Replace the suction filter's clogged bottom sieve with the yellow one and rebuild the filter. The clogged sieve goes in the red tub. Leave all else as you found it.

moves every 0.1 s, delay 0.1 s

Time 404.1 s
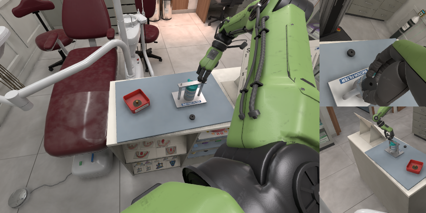C554 R557618379495600505433501426022t515528624i524565625m506565625r490540566e567535336

R498499501496514493500t505535484m499483492r500500497
R498499500494523492500t505533486r500500497
R498499500495529494500t504528489i498485495m501486494r500500497
R499499500496533497500t503521493i499490497m501491497r500500497
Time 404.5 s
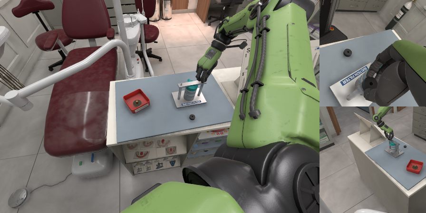C554 R557618378506600499417504445018t514530624i523564624m504562624r490540562e569533334

R500499500496534500500t502517495i500492498m501493498r500500497
R501499500495534502500t502515495i499494498m500494498
R501500501492535502500t502513497i499495499m500495499r500501498
R500500502490535503500t502510498i499496499m500496499r500501498
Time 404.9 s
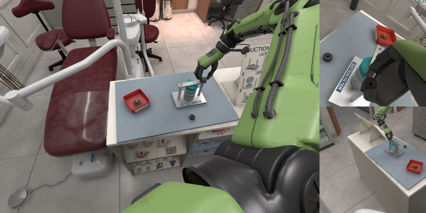C554 R557618379504599490401502486020t514529624i524564625m506563625r490540559e578532330

R500500502489531503500t502512497i499495498m500495498
R501500501491523503500t502511497i500496499m500496499r500501499
R500500501495511502500
hold
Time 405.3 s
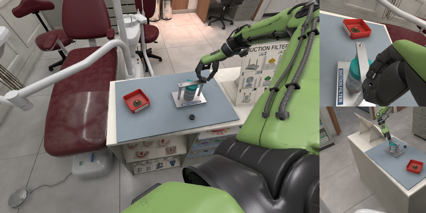C554 R557618379492597477405500531020t514528624i523564625m506563625r490541557e585534325

R499500500t502512497r499502499
Rt502513496i499495498m500495498
Rt501508498i499497499m500497499r500501500
Rt500501500i500499500m500499500r501499501
R499500499502496499500t500499500i500501500m500501500r501498501
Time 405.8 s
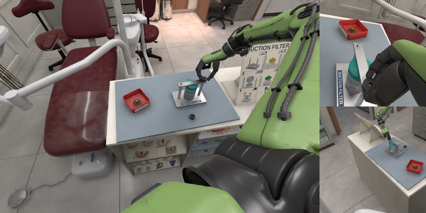C554 R557617379491597476406500533021t514528624i524564625m506563625r490543556e586534325

R499500499506486498500t500498500i500503500m500503500
R499499498509476497500t500497500i500504500m500504500
R498499497510469497500t500495500i500506500m500507500r500500501
R498499498510466498500t501496500r500499505
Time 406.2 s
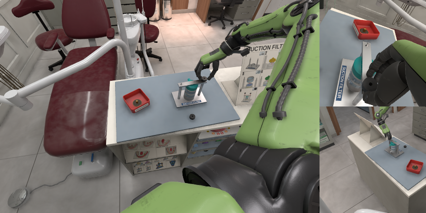C554 R557617379501599486400501501029t514524624i524568625m506568625r490542557e580532328

R499499498508466498500
R499500498505466499500i500502500r500499506
R499500499503466500500r500500505
R500500500504467503500m500501500
